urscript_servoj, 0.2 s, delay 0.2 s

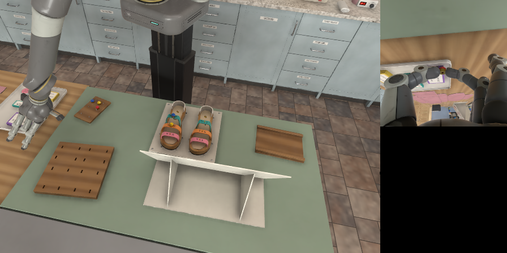R joints -7 69 -21 97 -36 8 20, 617 -205 31, 16 -40 -90, 97 23 7, 10, tips 0 -20 157, 30 102 173, 0 14 159, -30 102 174. Torso joints 959. Base. Camera 919 665 847, -59 -30 -75, -51 86 6
servoj([-0.1257, 1.2052, -0.3732, 1.6974, -0.6268, 0.1330, 0.3525])
rq_move(238)
set_thumb([0.000, -0.020, 0.157])
set_index([0.030, 0.102, 0.173])
set_middle([0.000, 0.014, 0.159])
set_ring([-0.030, 0.102, 0.174])
set_torso([0.959])
set_base([0.000, 0.000, 0.0000])

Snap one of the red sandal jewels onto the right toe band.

servoj([-0.1297, 1.1877, -0.3709, 1.7102, -0.6285, 0.1434, 0.3460])
rq_move(255)
set_thumb([0.000, -0.015, 0.155])
set_index([0.030, 0.095, 0.176])
set_middle([0.000, 0.007, 0.156])
set_ring([-0.030, 0.108, 0.170])
set_base([0.000, 0.000, -0.0002])
